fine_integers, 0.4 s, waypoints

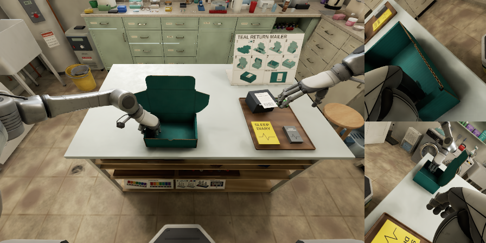R 586 -473 1004, 0 3 -100, 4 100 3, 104, tips 8 -18 128, 25 120 130, 6 121 131, -12 121 127. L 572 163 825, 8 23 -97, 1 97 24, 16, tips 16 -34 134, 24 -67 134, 6 -66 134, -12 -67 131. Base. Head 0 50. Camera 133 -2 1452, 64 0 -77, 0 -100 0
58637,-47287,100412,-647,-31374,-402,10370,789,-1809,12818,2499,12008,12999,625,12070,13074,-1163,12131,12654,57211,16258,82547,238,30372,3617,1625,1591,-3413,13353,2351,-6667,13419,621,-6649,13361,-1173,-6680,13080,0,0,0,-5,8737

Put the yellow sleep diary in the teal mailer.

58667,-47319,100361,-775,-31417,-156,10370,769,-1869,12791,2495,11977,13076,623,12034,13077,-1154,12040,12741,56997,17504,90405,27,30444,3577,2593,1544,-3015,13361,2398,-7155,13461,621,-7098,13505,-1163,-7196,13081,72,-64,1,-14,8732
